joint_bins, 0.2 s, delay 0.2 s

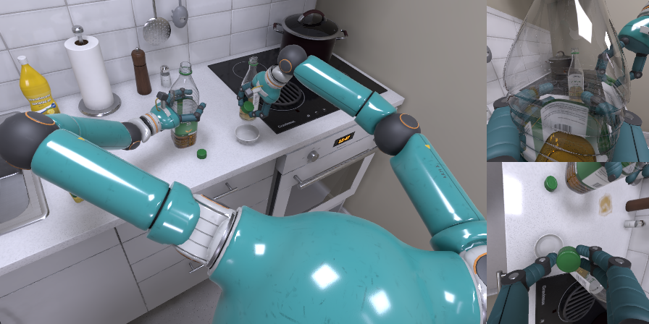R joints 117 7 -62 50 85 -72 13, 547 256 147, 23 45 -86, 51 70 50, 28, tips 0 -23 146, 12 20 147, -12 23 147. L joints 55 118 -73 115 75 41 105, 506 411 162, 88 -48 -3, -48 -87 -11, 39, tips 0 28 144, 12 -29 145, -12 -27 145. Torso joints 445. Camera -249 137 736, 69 10 -72, 21 -97 7

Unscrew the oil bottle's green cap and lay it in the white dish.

124 126 125 125 124 133 201 26 128 128 128 128 128 128 128 128 128 126 129 125 126 129 134 133 49 128 128 128 128 128 128 128 128 128 127
